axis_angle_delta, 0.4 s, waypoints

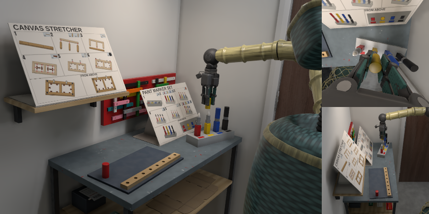R 781 -490 1021, -1 -1 -100, -17 -99 1, 24. Base. Camera -167 715 1368, 71 -65 -25, -66 -75 5

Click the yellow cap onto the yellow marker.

position: -0.9 0.2 -1.3; gripper: 1.3
base: 0.0 0.0 0.0
